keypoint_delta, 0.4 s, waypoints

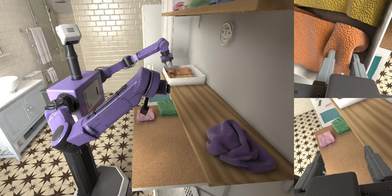R 36 271 581, 22 50 84, 97 0 -25, 80. L 178 387 1231, 29 96 2, -95 29 -6, 32. Base. Camera 1647, -2 47 88, 100 3 0

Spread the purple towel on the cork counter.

R500500500500500499500500499 L496481500 B500500500
